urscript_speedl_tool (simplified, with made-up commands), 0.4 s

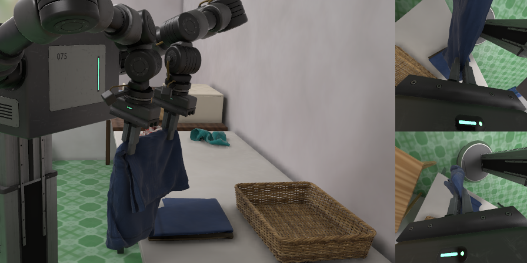R -147 315 1047, -15 98 8, -86 -17 48, 6. L -63 314 1198, -15 99 8, -86 -17 48, 8. Base. Camera 666, 1 24 97, 100 -6 0

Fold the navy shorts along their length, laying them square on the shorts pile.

right: speedl(in_tool([0.000, 0.000, 0.000, 0.00, 0.00, 0.00]), a=5)
right: rq_move(245)
left: speedl(in_tool([0.001, 0.000, 0.002, 0.01, 0.00, -0.02]), a=5)
left: rq_move(242)
set_base([0.000, 0.000, 0.615])
